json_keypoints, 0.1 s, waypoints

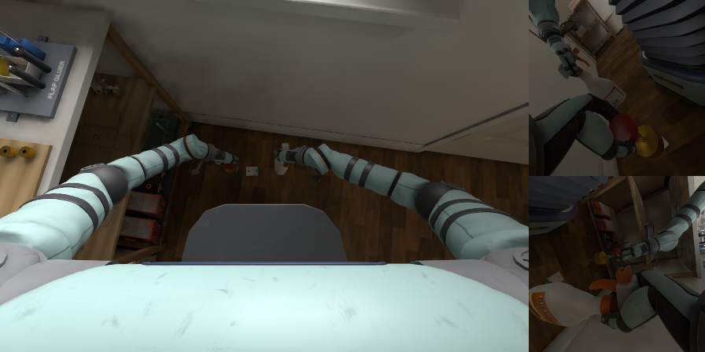R 422 -79 429, 43 0 -90, 0 100 0, 25, tips 12 20 104, 18 58 106, 3 56 105. L 402 151 358, 0 0 -100, 0 100 0, 44, tips 13 -11 104, 17 -68 105, 4 -68 105. Base. Head 0 62. Camera 209 0 1174, 17 0 -99, 0 -100 0
{"right": {"points": [371.1, -78.9, 537.9, 422.5, -101.1, 429.5, 422.3, -56.4, 429.4], "thumb": [12.3, 19.9, 104.3], "index": [18.2, 58.3, 105.5], "middle": [2.5, 56.1, 105.0]}, "left": {"points": [402.1, 151.0, 478.4, 402.4, 182.9, 358.4, 402.5, 119.1, 358.4], "thumb": [13.3, -11.3, 104.4], "index": [17.4, -67.8, 105.4], "middle": [3.7, -67.6, 105.4]}, "base": [0.0, 0.0, 0.000], "head": [0.000, 1.082]}

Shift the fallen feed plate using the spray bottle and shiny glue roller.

{"right": {"points": [370.3, -78.9, 488.0, 421.9, -94.0, 379.7, 421.7, -63.8, 379.6], "thumb": [14.3, 51.2, 91.1], "index": [16.5, 35.4, 96.6], "middle": [3.4, 44.8, 100.3]}, "left": {"points": [392.6, 151.7, 428.8, 392.1, 175.5, 308.7, 392.5, 126.3, 309.0], "thumb": [16.6, -48.4, 92.4], "index": [16.6, -44.4, 100.3], "middle": [3.6, -52.8, 101.4]}, "base": [0.3, -0.3, -0.002], "head": [-0.005, 1.074]}
